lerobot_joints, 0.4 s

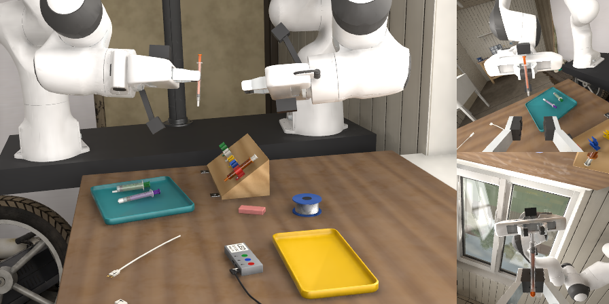R joints -33 17 51 137 109 61 -169, 545 -63 992, 24 97 -7, -94 22 -24, 5. L joints 9 30 5 111 81 87 21, 572 35 969, -30 -95 -10, -90 32 -30, 26. Camera 1642 -245 1162, -94 21 -27, 22 97 -3
{"right_j1.pos": -33.4, "right_j2.pos": 16.9, "right_j3.pos": 50.7, "right_j4.pos": 136.8, "right_j5.pos": 108.9, "right_j6.pos": 60.5, "right_j7.pos": -169.2, "right_grip.pos": 6, "left_j1.pos": 8.8, "left_j2.pos": 30.0, "left_j3.pos": 4.5, "left_j4.pos": 111.4, "left_j5.pos": 81.2, "left_j6.pos": 87.1, "left_j7.pos": 21.0, "left_grip.pos": 33}

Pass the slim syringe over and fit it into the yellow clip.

{"right_j1.pos": -33.7, "right_j2.pos": 18.2, "right_j3.pos": 50.8, "right_j4.pos": 137.1, "right_j5.pos": 111.1, "right_j6.pos": 63.7, "right_j7.pos": -172.8, "right_grip.pos": 0, "left_j1.pos": 9.6, "left_j2.pos": 32.6, "left_j3.pos": 7.7, "left_j4.pos": 111.2, "left_j5.pos": 88.3, "left_j6.pos": 86.1, "left_j7.pos": 21.5, "left_grip.pos": 33}
